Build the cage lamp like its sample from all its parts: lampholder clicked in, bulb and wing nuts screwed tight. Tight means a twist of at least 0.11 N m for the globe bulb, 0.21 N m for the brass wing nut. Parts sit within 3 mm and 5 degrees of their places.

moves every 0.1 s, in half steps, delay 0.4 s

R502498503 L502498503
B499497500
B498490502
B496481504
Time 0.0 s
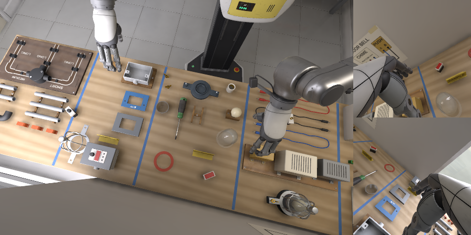C574 R454639349500600500492500400104t509490633i525612635m507613635r489613631e437638445 L571648279500600500508500600104t509510633i525388635m506387635r489387631e654575331

B494472505
B492463506
B491455508
R499498503 B490449509
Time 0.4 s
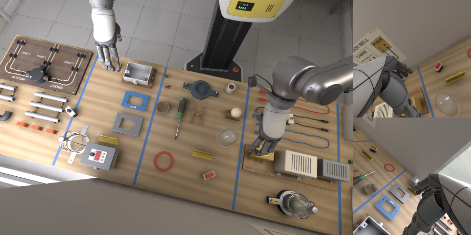C574 R451639349500600500492500400104t509490633i525612635m507613635r489613631e433638446 L569648280500600500507500600104t509510633i525388635m506387635r489387631e651575333

B489445510
B488442510
B487440510
B487440510
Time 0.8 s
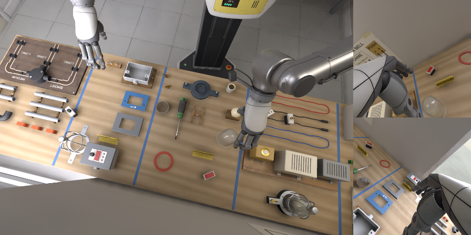C574 R434639352500600500495500400104t509490633i525612635m507613635r489613631e415638447 L554648285500600500505500600104t509510633i525388635m506387635r489387631e635575340

B488441511
B489444510
B490449509
B491455508
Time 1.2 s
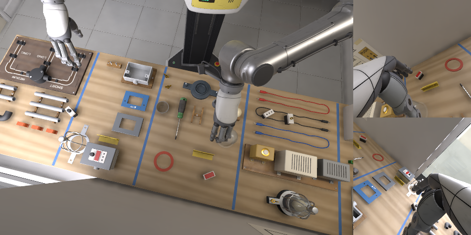C574 R412639354500600500498500400104t509490633i525612635m507613635r489613631e389638449 L533648291500600500502500600104t509510633i525388635m506387635r489387631e613575348

B492462507
B493471505
L505498502 B495480503
B498489502
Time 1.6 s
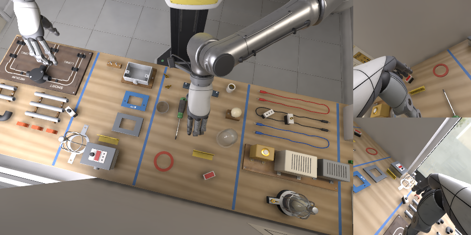C574 R392640355500600500501500400104t509490633i525612635m507613635r489613631e367638449 L515648295500600500499500600104t509510633i525388635m506387635r489387631e594575355

hold
hold
hold
hold
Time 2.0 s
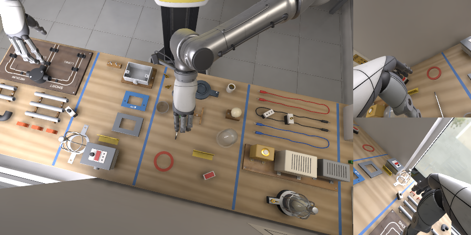C574 R384639356500600500502500400104t509490633i525612635m507613635r489613631e358638449 L507648298500600500498500600104t509510633i525388635m506387635r489387631e585575358

hold
hold
hold
hold
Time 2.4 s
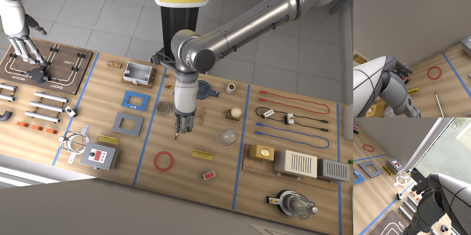C574 R384639356500600500502500400104t509490633i525612635m507613635r489613631e358638449 L508648297500600500498500600104t509510633i525388635m506387635r489387631e585575358

hold
hold
Rm500499500
Ri497500500m499484499r500491501
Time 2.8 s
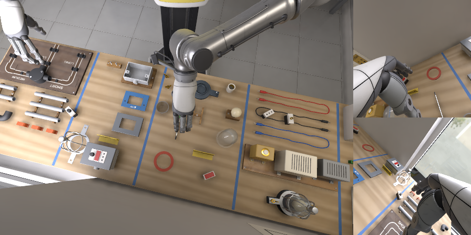C574 R384639356500600500502500400104t509490633i525612635m507613635r489613631e358638449 L508648297500600500498500600104t509510633i525388635m506387635r489387631e585575358

Ri494500500m498457486r499460495
Ri493500499m499441461r500434467
Ri494500499m501453449r500443446
Rm502478461r502472451
Rm501495482r501494473
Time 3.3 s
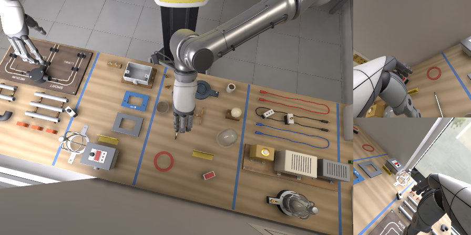C574 R384639356500600500502500400102t509490633i523612635m506603635r489608632e358638449 L508648297500600500498500600104t509510633i525388635m506387635r489387631e585575358

Rm501499494r501500490
Rm500500498r500500495
Rr500501497
hold
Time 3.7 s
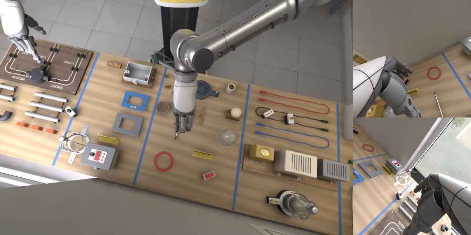C574 R384639356500600500502500400074t509490633i516612634m506547584r489543579e358638449 L508648297500600500498500600104t509510633i525388635m506387635r489387631e585575358

hold
hold
hold
hold
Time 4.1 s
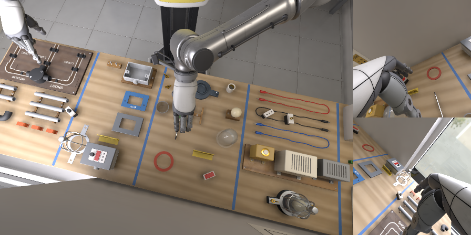C574 R384639356500600500502500400074t509490633i516612634m507547580r489543572e358638449 L508648297500600500498500600104t509510633i525388635m506387635r489387631e585575358

R506486499t500504501i500493502 L507484505
R514478491t501507501i500489502 L518472509
R536492474500496500500t501510500i500487501 L547478520500496500500
R560516454500494500500t502510500i500489500 L576494534500494500500
R580532435498492501500t502510500i500490497 L602502542500492500500
R589538426498490501500t502510497i500490493 L614504548500492500500
R585538428497492499500t502510494i500490490e504432438 L613502550502492499500
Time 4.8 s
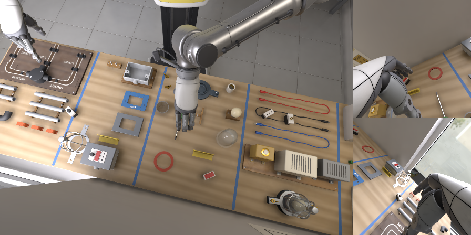C574 R387637352500600500503500400061t510497634i516601636m507547580r489543572e357634446 L512644299500600500497500600104t509510633i525388635m506387635r489387631e590573360

R579536433496492497500t502510491i500490491e510468424 L607502548502492499500
R578536432496492497500t503510491i501490495e518526398 L607502548502492499500
R584540426497492499500t502510494i501490498e529572380 L613504550502490499500
R593540422497490499500t502509497i501494499 L620504551502490499500
